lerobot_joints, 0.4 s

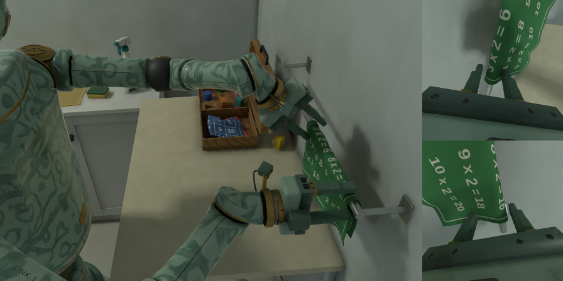R joints 74 34 -81 90 -1 -64 20, 702 -167 317, 100 1 0, 0 0 100, 63. L joints 85 6 -62 64 60 -93 -12, 702 45 336, 74 -1 -67, -67 0 -74, 38. Torso joints 399. Base. Camera 447 -601 805, 3 80 -60, 100 -6 -4
{"right_j1.pos": 74.2, "right_j2.pos": 33.6, "right_j3.pos": -80.9, "right_j4.pos": 90.1, "right_j5.pos": -0.7, "right_j6.pos": -64.1, "right_j7.pos": 20.0, "right_grip.pos": 57, "left_j1.pos": 85.0, "left_j2.pos": 5.8, "left_j3.pos": -62.4, "left_j4.pos": 64.1, "left_j5.pos": 60.4, "left_j6.pos": -93.2, "left_j7.pos": -12.2, "left_grip.pos": 35, "t1.pos": 399.1, "forward.pos": 0.0, "left.pos": 0.0, "turn_left.pos": 0.0}

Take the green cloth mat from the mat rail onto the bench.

{"right_j1.pos": 75.7, "right_j2.pos": 32.5, "right_j3.pos": -82.3, "right_j4.pos": 87.3, "right_j5.pos": -0.7, "right_j6.pos": -62.6, "right_j7.pos": 20.7, "right_grip.pos": 48, "left_j1.pos": 84.9, "left_j2.pos": 4.9, "left_j3.pos": -62.8, "left_j4.pos": 61.2, "left_j5.pos": 59.0, "left_j6.pos": -90.2, "left_j7.pos": -14.0, "left_grip.pos": 35, "t1.pos": 400.3, "forward.pos": 0.0, "left.pos": -0.1, "turn_left.pos": 0.0}
